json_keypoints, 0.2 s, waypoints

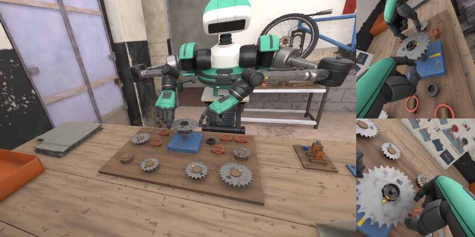R 489 -196 112, 3 -6 -100, 99 11 2, 20, tips 15 22 124, 15 71 125, 6 44 75, -10 41 66, -21 39 60. L 465 -11 100, 0 -8 -100, -37 93 -7, 0, tips 33 -78 94, 29 -109 121, 6 -40 64, -10 -38 59, -22 -37 54. Base. Camera 1054 43 421, -85 -31 -43, -29 95 -10
{"right": {"points": [484.9, -188.5, 231.4, 468.6, -197.7, 111.2, 508.5, -193.4, 112.1], "thumb": [15.1, 21.9, 124.5], "index": [15.3, 70.7, 124.8], "middle": [6.3, 43.5, 74.5], "ring": [-10.0, 40.7, 66.2], "little": [-20.8, 39.2, 59.8]}, "left": {"points": [464.9, -1.2, 219.3, 460.8, -1.5, 99.0, 468.2, -20.0, 100.5], "thumb": [32.6, -78.2, 94.3], "index": [28.6, -109.3, 121.2], "middle": [5.7, -40.3, 64.3], "ring": [-9.9, -37.8, 58.6], "little": [-21.9, -37.0, 54.3]}, "base": [0.0, 0.0, 0.000]}

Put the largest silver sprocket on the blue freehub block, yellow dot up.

{"right": {"points": [483.6, -185.9, 224.1, 468.9, -194.6, 103.8, 505.8, -190.4, 104.8], "thumb": [18.7, 24.2, 124.3], "index": [15.6, 68.7, 125.3], "middle": [6.2, 44.4, 74.3], "ring": [-10.1, 40.9, 66.2], "little": [-20.5, 39.2, 59.8]}, "left": {"points": [464.6, -2.5, 212.4, 460.7, -3.1, 92.1, 468.1, -21.6, 93.6], "index": [30.2, -117.9, 117.7], "middle": [5.7, -39.7, 64.4], "ring": [-10.0, -37.4, 59.2], "little": [-21.7, -37.1, 54.3]}, "base": [-0.1, 0.1, 0.000]}
